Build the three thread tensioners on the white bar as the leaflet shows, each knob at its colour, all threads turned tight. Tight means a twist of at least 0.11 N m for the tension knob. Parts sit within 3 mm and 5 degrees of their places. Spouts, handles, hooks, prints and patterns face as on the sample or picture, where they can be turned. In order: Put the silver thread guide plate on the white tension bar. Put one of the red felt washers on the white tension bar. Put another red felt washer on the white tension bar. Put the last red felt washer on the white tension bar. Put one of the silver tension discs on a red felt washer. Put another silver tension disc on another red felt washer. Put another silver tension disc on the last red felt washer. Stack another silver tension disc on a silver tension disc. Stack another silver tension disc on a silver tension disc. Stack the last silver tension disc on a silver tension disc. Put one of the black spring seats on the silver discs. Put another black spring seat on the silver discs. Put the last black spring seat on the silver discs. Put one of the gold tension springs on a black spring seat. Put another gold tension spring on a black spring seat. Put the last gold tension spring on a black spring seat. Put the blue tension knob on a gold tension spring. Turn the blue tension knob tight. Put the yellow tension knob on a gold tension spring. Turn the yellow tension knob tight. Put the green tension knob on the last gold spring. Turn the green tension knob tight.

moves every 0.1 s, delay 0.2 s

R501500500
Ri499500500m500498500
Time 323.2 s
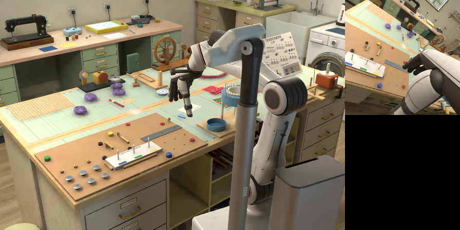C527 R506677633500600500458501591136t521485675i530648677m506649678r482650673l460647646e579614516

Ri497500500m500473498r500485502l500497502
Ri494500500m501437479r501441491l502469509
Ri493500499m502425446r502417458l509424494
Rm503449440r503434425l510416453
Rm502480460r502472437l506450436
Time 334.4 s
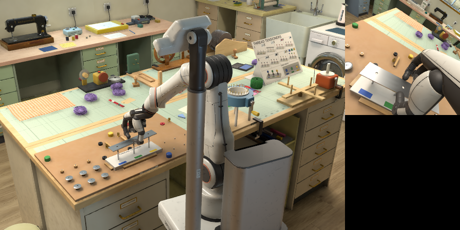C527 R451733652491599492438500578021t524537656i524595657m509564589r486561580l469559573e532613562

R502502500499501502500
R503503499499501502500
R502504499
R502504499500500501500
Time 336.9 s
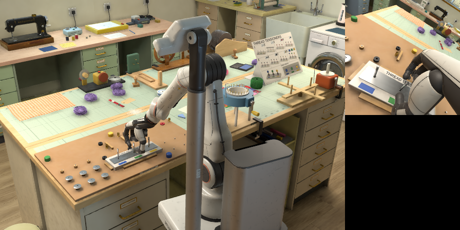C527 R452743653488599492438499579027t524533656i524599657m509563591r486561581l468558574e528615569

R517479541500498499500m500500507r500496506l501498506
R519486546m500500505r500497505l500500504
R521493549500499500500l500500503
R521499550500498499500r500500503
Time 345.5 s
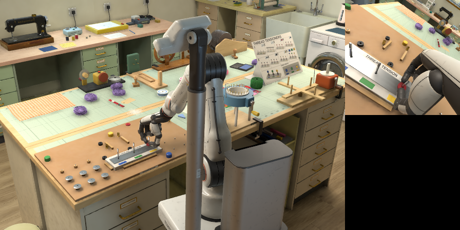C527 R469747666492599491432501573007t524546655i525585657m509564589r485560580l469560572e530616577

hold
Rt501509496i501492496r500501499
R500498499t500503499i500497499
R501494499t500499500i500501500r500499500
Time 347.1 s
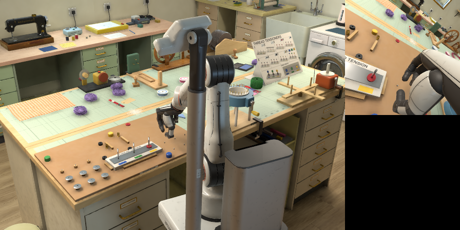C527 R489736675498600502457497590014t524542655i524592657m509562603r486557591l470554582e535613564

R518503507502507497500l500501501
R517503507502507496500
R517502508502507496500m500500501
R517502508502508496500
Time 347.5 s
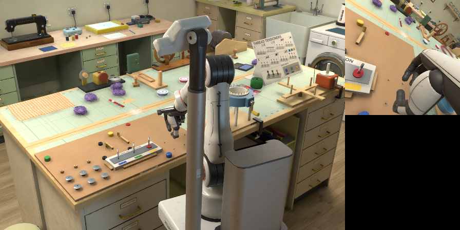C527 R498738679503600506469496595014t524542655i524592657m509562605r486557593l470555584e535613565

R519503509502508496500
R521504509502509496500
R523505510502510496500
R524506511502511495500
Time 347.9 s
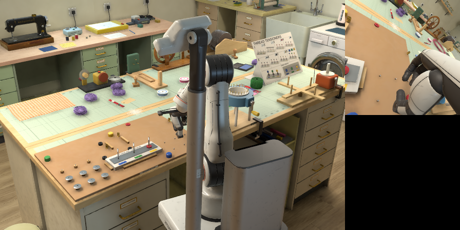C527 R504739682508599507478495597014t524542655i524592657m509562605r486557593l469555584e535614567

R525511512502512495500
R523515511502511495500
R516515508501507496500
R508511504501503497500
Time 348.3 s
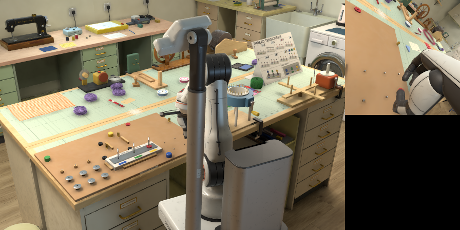C527 R514742686515599508492493599014t524542655i524592657m509562605r486557593l469555584e533615572

R504506501
R501502499
hold
R500499499500501500500
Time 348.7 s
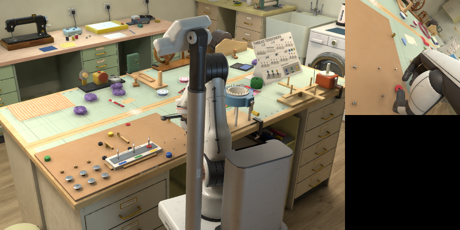C527 R520748689520598507501492600014t524542655i524592657m509562605r486557593l469555584e532616578

hold
hold
R502503500499500500500
R504506502498500500500
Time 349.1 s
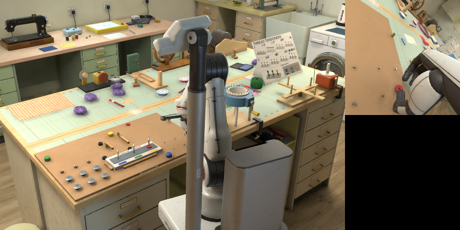C527 R520748689520598507502492600014t524542655i524592657m509562605r486557593l469555584e532616578

R506510503497500500500
R506512502
R504510501499500500500
R502505500
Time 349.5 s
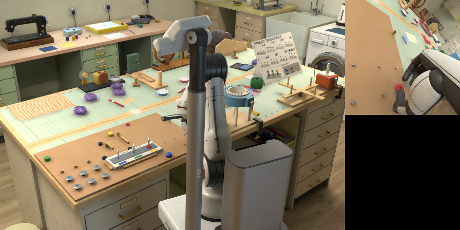C527 R521751690521598505502495600014t524542655i524592657m509562605r486557593l469555584e532617581

R501501499
hold
hold
hold
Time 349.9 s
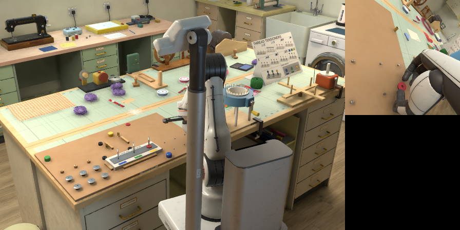C527 R523754690521598503502496600014t524542655i524592657m509562605r486557593l469555584e531618583

Rt500503500i500497500
Rt500505500i501494500
hold
Rt500503500i501494499
Ri500494500
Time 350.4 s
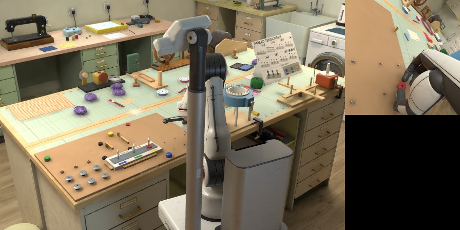C527 R523754690521598504502496600008t524545655i525588657m509562605r486557593l469555584e531618583

Rt500499499i500498499
Rt501503497i501495497m500500497r500500497l501501498
Rt501508496i502492495m500499495r500500496l501501496
Rt501509496i501492496r500500496
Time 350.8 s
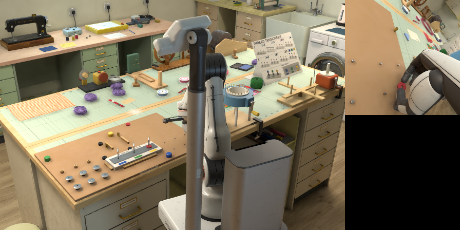C527 R523754690521598504502496600007t524545655i525585657m509562605r486557593l469555584e531618583

R501495500t501511496i501491497m500500495r500500496l501501496
R500490499t501512495m500500495r500500496l501501497
R497479497500499501500m500500496r500501496l501501497
R492471494500497502500t502513494i501494498m500500496r500501496l500501497
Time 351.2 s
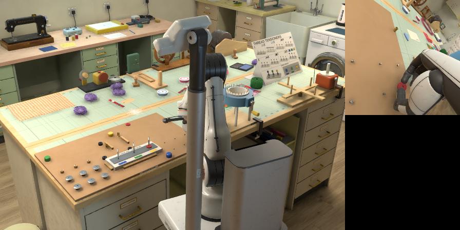C527 R523753690521598504502496600005t524545655i526581655m509562599r486557588l470557579e532618583

R481469489500493503500m500500496r500501496l500500497
R471472483499489504500m500500496r499501496l500501497
R464479479498487505500m500501496l500501497
R461485477498486505500r499502498
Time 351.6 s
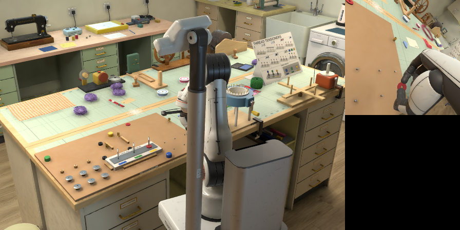C527 R516742687517598505494496600005t524545655i526581655m509561593r486558583l470558575e533615573

R459488477498485506500m500502498r500502498
R461489478497485506500
R463491479496486506500
R462492479496486506500
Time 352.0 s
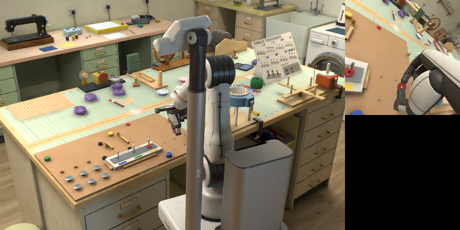C527 R499734678509599506474496597006t524545655i526581655m509563589r486560580l469559573e535613563

R462492480497486506500
R459491478496485506500
R455492475495484506500
R452495475495483506500t502513493i501494499r499501499
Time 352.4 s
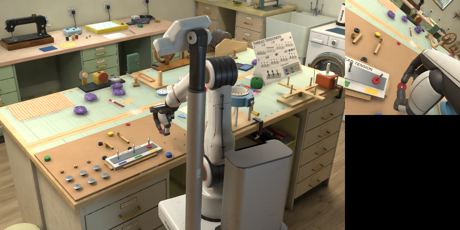C527 R485731670503600504457498590006t524545655i526581655m509564589r486560580l469559573e536613558

R452498475494483506500
R456503477494484506500
R464507481495487505500
R475510486496491504500
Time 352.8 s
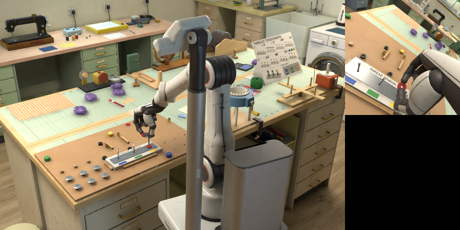C527 R462729658496600496434500575006t524546655i526582656m509564589r485561579l469559572e535613560

R486510492498495503500
R495506497
hold
hold
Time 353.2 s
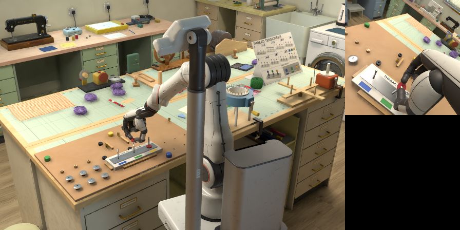C527 R453734653493599491425500567006t524546655i526583657m509564589r485561579l469559572e531614565

R502500499
R501501499
R501503499
R501504499
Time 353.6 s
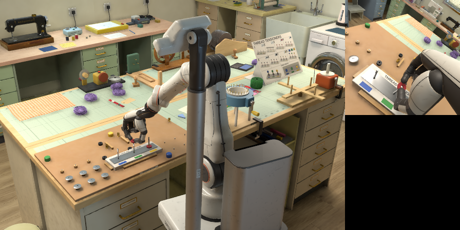C527 R453734653492599491426500567006t524546655i526583657m509564589r485561579l469559572e531614566

R501506499
R501509499
R501516499
R502522499
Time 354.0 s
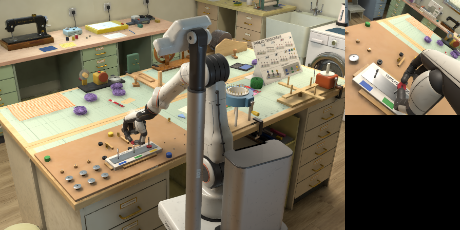C527 R452736653492599491426500567006t524546655i526583657m509564589r485561579l469559572e531614566

R501524500
R501522500500500500500
R501515499
R501507499
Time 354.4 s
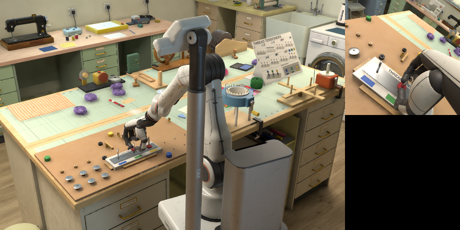C527 R453746653492599491426500567006t524546655i526584657m509564589r485561579l469559572e528615571

hold
hold
hold
Rt502506497i501496498l500501500
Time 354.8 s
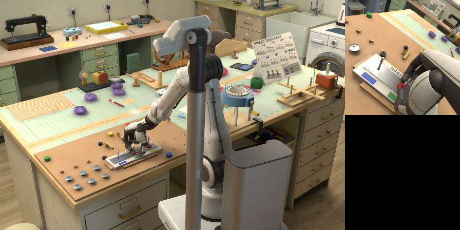C527 R453749652492599491426500567006t524546654i526584657m509564589r485561579l469559572e526616574

R501498500t500500501i500499500l500500501
R501493500t500499500i500501500l500499500
R501486500t500498500i500502500l501499500
R500474503t500497499i500502499l501500500
R499464509500499500500t500496500i499506500m500499503r500499502l501500502
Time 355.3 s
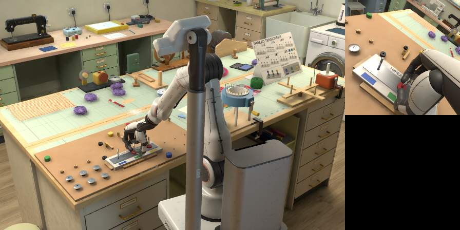C527 R453748652492599491426500567007t524545655i526585658m509564589r485561579l468559573e526616573

R497465521500498500500i499506499m500499508r500498506l501498505
R494475533499497500500m500499508r500498505l502496506
R492489545499496500500m500500509r500498509l501498506
R491502551500495500500m500500508l500500505
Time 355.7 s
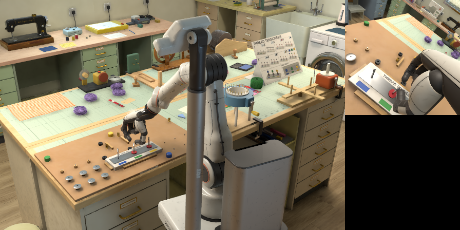C527 R452735657492599491425500566013t524542654i525590657m509563593r485559582l469558575e529615570

R490507554500495501500t501501500m500500506r500499506l500501504
R490508553501495501500r500500503
R490509553501495501500m500500502r500500502l501500502
R490509553501495501500i500499500
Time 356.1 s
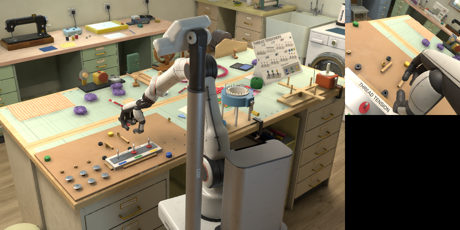C527 R448734675493599489421501561015t524541654i525592656m509562603r486557591l469556582e522621587

R490509555501495501500r500500501l501499501
R490508553502496501500
R491508550502496501500
R491507544502496502500
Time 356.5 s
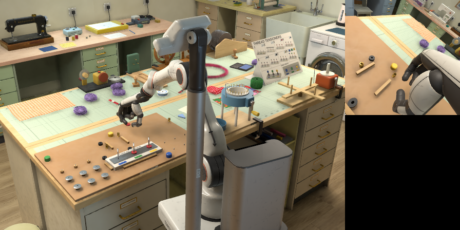C527 R443739701495599488415502553014t525542654i525592656m509562605r486557593l470556584e516635607

R492507540502497502500
R493508533501498501500
R494509529501498501500
R495510523502498501500
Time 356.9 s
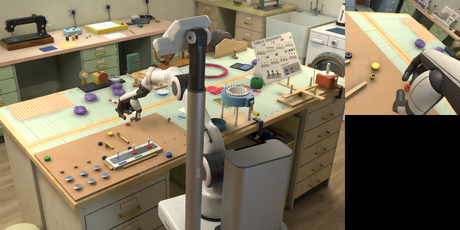C527 R439743721495599488412501548013t525542654i525592656m509562605r486557594l470555584e511654623

R497510515
R498507508501499501500
R500503503
hold
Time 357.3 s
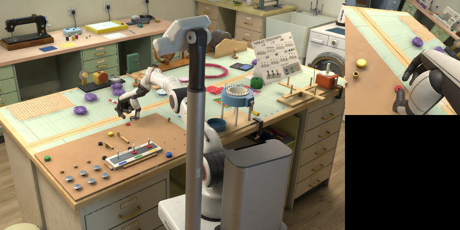C527 R437748731495599488411501545013t525542654i525592656m509562605r486557594l470555584e509672632

hold
hold
hold
R500503499
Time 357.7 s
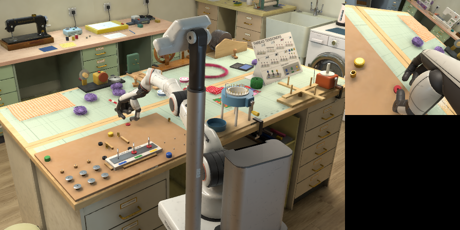C527 R437749732495599488411500545013t525542654i525592656m509562605r486557594l470555584e509675633

R500508499
R500514499
R501515499
R501512498
